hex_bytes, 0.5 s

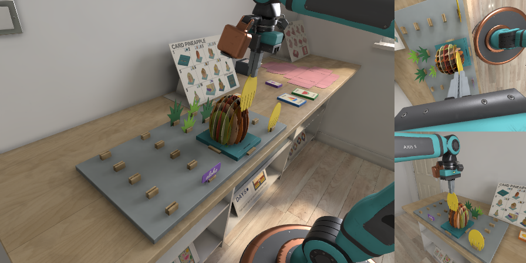R 181 230 710, -2 100 2, 75 2 -66, 1. Camera 520, 3 53 84, 100 -6 0

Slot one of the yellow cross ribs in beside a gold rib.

807811A36800800800FFF
